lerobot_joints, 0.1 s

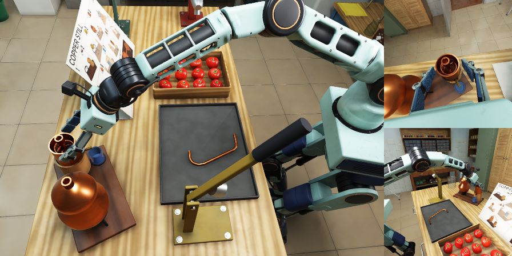R joints 1 65 41 57 123 -30 25, 834 264 983, 63 25 -74, 37 -93 0, 81. Torso joints 374. Base. Camera 479 588 1597, 5 -58 -81, -98 -17 6
{"j1.pos": 0.8, "j2.pos": 64.6, "j3.pos": 41.1, "j4.pos": 56.5, "j5.pos": 123.3, "j6.pos": -30.0, "j7.pos": 24.8, "grip.pos": 59, "t1.pos": 374.3, "forward.pos": 0.0, "left.pos": 0.0, "turn_left.pos": 0.0}

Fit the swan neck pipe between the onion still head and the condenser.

{"j1.pos": 4.5, "j2.pos": 57.7, "j3.pos": 42.7, "j4.pos": 65.1, "j5.pos": 124.4, "j6.pos": -30.8, "j7.pos": 26.2, "grip.pos": 30, "t1.pos": 374.2, "forward.pos": -0.1, "left.pos": 0.0, "turn_left.pos": 0.0}
